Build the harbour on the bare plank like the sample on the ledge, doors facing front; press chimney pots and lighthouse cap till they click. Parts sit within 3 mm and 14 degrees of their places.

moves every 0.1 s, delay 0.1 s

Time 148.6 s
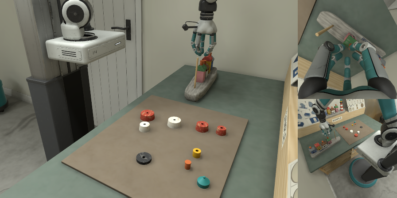C526 R563569518500600500568500573029t500477647i521493647m513518646r487518647l479493647e477453508

R486482450
R486488447500501500500
R486494446
R485497446
R484501446499501500500
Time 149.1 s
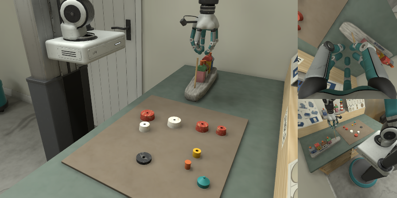C526 R556560490500600500569500573030t500477647i522493647m514519646r487519647l478493647e468447498

R485503446
R485505447500501500500
R485506447
R485508446499501500500
R486509446499501500500
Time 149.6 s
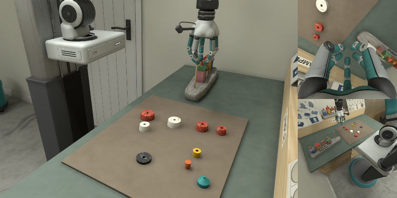C526 R549563461500600501570499572030t500477647i522493647m514519646r487519647l478493647e466447489

R486510447
R485511448500501500500
R485512448
R485513448499501500500
R485514448499501500500
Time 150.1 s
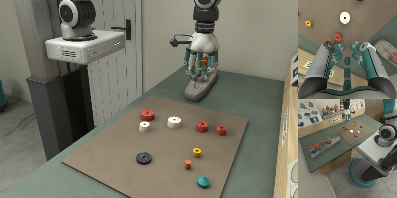C526 R541570433500600501571499571030t500477647i522493647m514519646r487519647l478493647e467451477

R486515448499501500500
R486516449499501500500
R486517449499501500500
R486517450
R486518450500501500500
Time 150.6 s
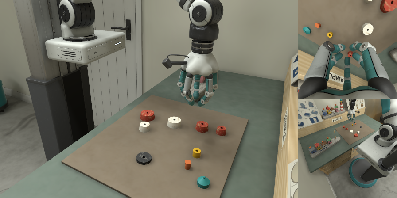C526 R534578405500600500572500569030t500477647i522493647m514519646r487519647l478493647e470459463

R486520451
R487522452499501500500
R488522457499501499500
R490520464499501499500
R492517474
